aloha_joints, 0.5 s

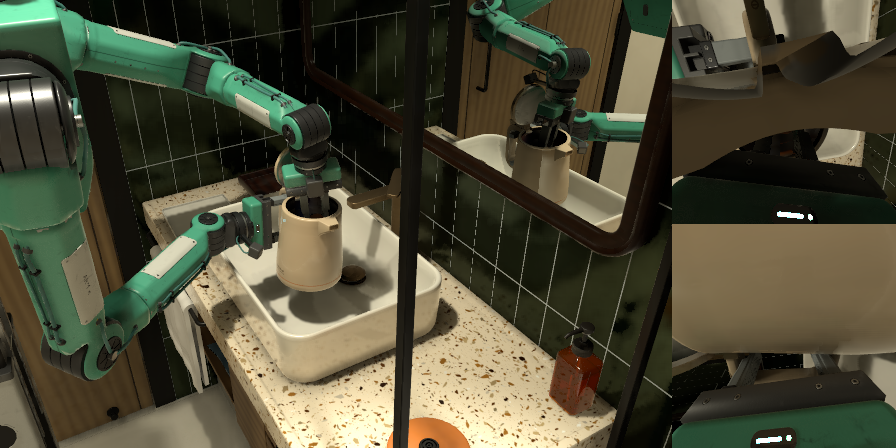R joints -3 -9 -44 86 91 37 -13, 538 112 1024, 99 13 -10, -9 -10 -99, 69. L joints 65 18 -85 95 60 -92 154, 546 17 1070, 8 8 -99, 97 -23 6, 27. Torso joints 898. Base. Camera 138 -1040 1746, 33 78 -52, 91 -41 -3
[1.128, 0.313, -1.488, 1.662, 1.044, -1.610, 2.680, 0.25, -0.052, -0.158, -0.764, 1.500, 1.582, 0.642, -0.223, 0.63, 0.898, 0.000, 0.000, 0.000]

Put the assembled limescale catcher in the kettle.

[1.092, 0.312, -1.513, 1.621, 1.005, -1.559, 2.660, 0.17, -0.054, -0.159, -0.764, 1.504, 1.581, 0.643, -0.241, 0.71, 0.898, 0.000, 0.000, 0.000]
